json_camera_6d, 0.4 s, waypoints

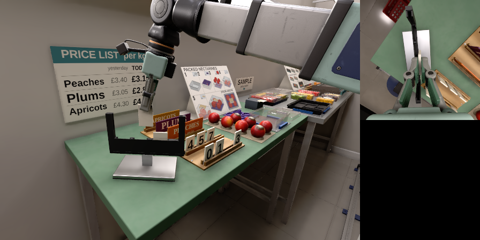R -91 -41 493, -31 89 34, 8 -33 94, 4. Base. Camera 321, 3 -94 -33
{"arm": {"position": [-0.091, -0.041, 0.493], "rotation": [-0.948, -0.318, -0.031, 0.081, -0.333, 0.940], "gripper": 0.004}, "base": [0.000, 0.000, 0.000]}

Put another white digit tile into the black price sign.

{"arm": {"position": [-0.108, -0.027, 0.484], "rotation": [-0.949, -0.311, -0.061, 0.047, -0.331, 0.943], "gripper": 0.000}, "base": [0.000, 0.000, 0.000]}
